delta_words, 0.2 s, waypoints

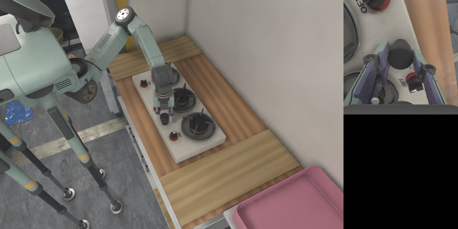R -39 848 650, 0 100 0, -100 0 -5, 36. Base. Camera 1763, -1 79 61, 100 1 0

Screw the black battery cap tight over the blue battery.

R right 0 cw 7 close 5
